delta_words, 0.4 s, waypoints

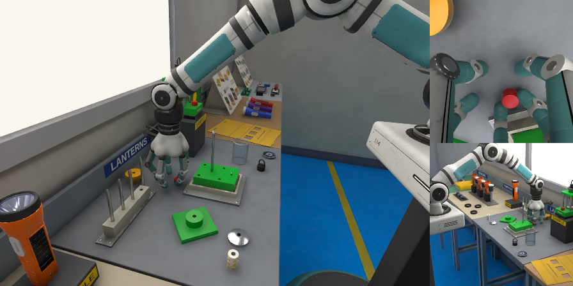R -112 403 597, 0 100 0, 100 0 1, 47, tips 0 -38 147, 36 -12 146, 17 23 151, -17 22 151, -36 -11 147. Camera 428, 2 43 90, 100 -5 0

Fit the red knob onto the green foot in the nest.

R right 17 up 59 near 13 ccw 16 close 1i500500500m498499499r502501500l500500500
